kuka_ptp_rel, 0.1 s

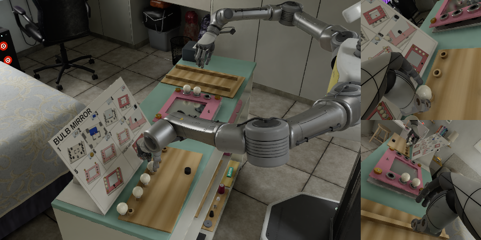R joints 71 68 -62 91 122 -55 -44, 696 -250 947, 6 16 -98, 30 94 17, 36, tips 14 25 134, 26 77 136, 6 76 135, -11 44 71. L joints 78 82 -90 96 111 -35 -19, 674 417 874, -1 0 -100, -77 64 0, 22, tips 14 -24 134, 16 -77 136, 7 -47 80, -11 -44 71. Torso joints 631. Base. Camera 242 1255 1740, 29 -76 -59, -93 -36 -1

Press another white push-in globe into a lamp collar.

R: GRIP(36.6)
L: PTP_REL {A1 -0.05, A2 -0.05, A3 0.01, A4 -0.06, A5 0.01, A6 0.02, A7 -0.04}
L: GRIP(15.5)
L: SET_thumb({thumb_x 0.1, thumb_y -1.3, thumb_z 0.0})
L: SET_index({index_x 0.0, index_y 1.8, index_z 0.0})
